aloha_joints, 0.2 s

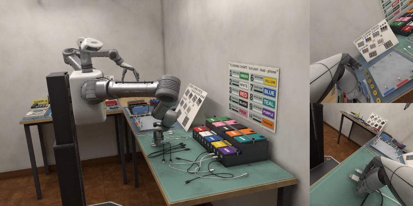R joints 83 59 -111 129 92 -24 -22, 416 -114 2, -13 -5 -99, -14 99 -3, 0, tips 19 44 122, 20 60 123, 7 47 75, -11 43 67. L joints 77 139 -73 129 -70 51 -169, 356 449 332, 0 0 -100, -100 0 0, 104, tips 9 10 133, 25 -112 135, 6 -113 135, -11 -113 131. Torso joints 714. Base. Camera 86 -1536 633, 22 95 -24, 97 -24 -5
[1.346, 2.420, -1.273, 2.249, -1.228, 0.898, -2.958, 1.00, 0.009, 0.010, 0.133, 0.025, -0.112, 0.135, 0.006, -0.113, 0.135, -0.011, -0.113, 0.131, 1.442, 1.023, -1.933, 2.259, 1.611, -0.419, -0.388, 0.00, 0.019, 0.044, 0.122, 0.020, 0.060, 0.123, 0.007, 0.047, 0.075, -0.011, 0.043, 0.067, 0.714, 0.000, 0.000, 0.000]

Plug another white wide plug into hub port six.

[1.347, 2.420, -1.272, 2.249, -1.228, 0.898, -2.958, 1.00, 0.009, 0.010, 0.133, 0.025, -0.112, 0.135, 0.006, -0.113, 0.135, -0.011, -0.113, 0.131, 1.446, 1.027, -1.930, 2.261, 1.619, -0.423, -0.391, 0.00, 0.019, 0.051, 0.119, 0.021, 0.053, 0.120, 0.007, 0.047, 0.072, -0.011, 0.044, 0.064, 0.714, 0.000, 0.000, 0.000]
